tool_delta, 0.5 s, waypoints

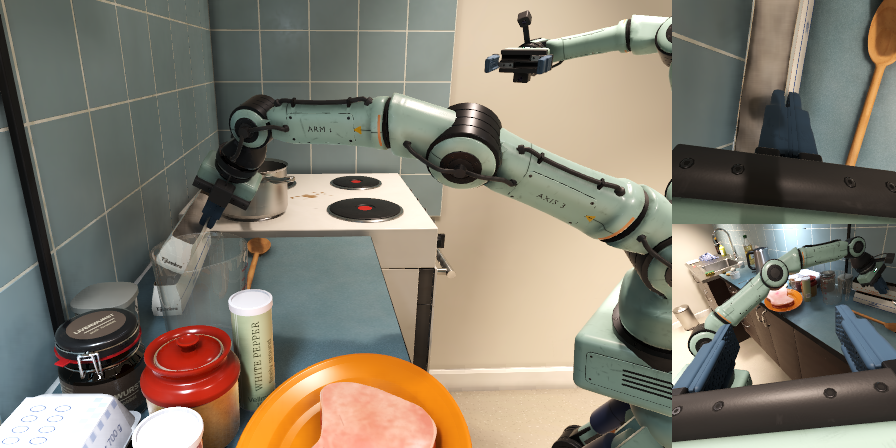R 370 13 1041, -52 11 -85, -86 -1 52, 94. L -223 266 798, -48 79 37, 87 48 8, 3. Camera 1274, 0 33 94, 100 0 0

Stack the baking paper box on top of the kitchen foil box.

R500500500 L492502518500501500515
